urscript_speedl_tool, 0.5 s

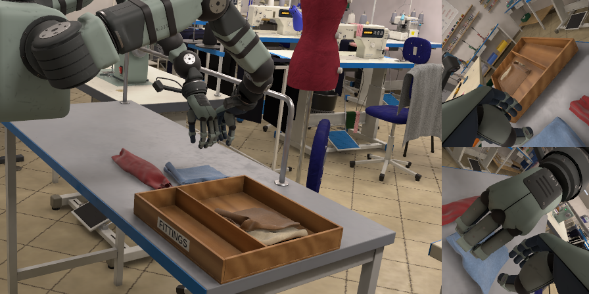R 46 416 1404, 2 100 0, -60 1 80, 29, tips 13 19 104, 18 60 105, 3 60 105, -11 61 102. L -18 414 1358, -1 100 -1, -59 0 81, 29, tips 12 -18 105, 18 -60 106, 3 -60 105, -11 -61 102. Base. Camera 1354, 3 30 95, 100 -9 0

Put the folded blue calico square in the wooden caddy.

speedl(in_tool([-0.001, -0.007, 0.021, -0.01, 0.00, 0.04]), a=5) # right
rq_move(163) # right
set_thumb([0.000, 0.000, 0.000]) # right
set_index([0.000, 0.000, 0.000]) # right
set_middle([0.000, 0.000, 0.000]) # right
set_ring([0.000, 0.000, 0.000]) # right
speedl(in_tool([-0.002, -0.005, 0.020, -0.01, 0.00, 0.04]), a=5) # left
rq_move(161) # left
set_thumb([0.000, 0.000, 0.000]) # left
set_index([0.000, 0.000, 0.000]) # left
set_middle([0.000, 0.000, 0.000]) # left
set_ring([0.000, 0.000, 0.000]) # left
set_base([0.000, 0.002, 0.000])
